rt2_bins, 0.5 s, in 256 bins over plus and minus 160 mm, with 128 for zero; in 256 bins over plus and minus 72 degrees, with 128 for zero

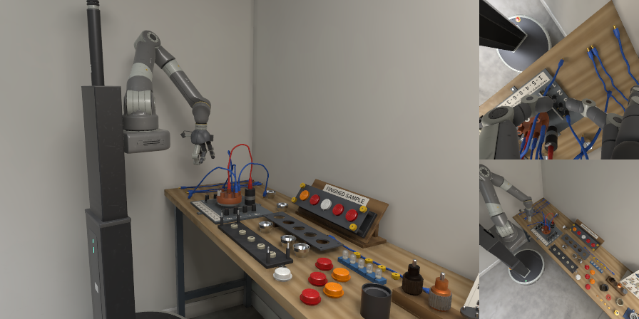R 398 97 189, -2 7 -100, 76 65 3, 21, tips 0 -23 158, 30 125 157, 0 21 160, -30 125 157. Base. Camera -526 -1517 558, 58 80 -18, 81 -59 1

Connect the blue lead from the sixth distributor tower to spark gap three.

0 105 181 53 126 131 82 220 128 128 128 128 128 128 128 128 128 128 128 128 128 128 128
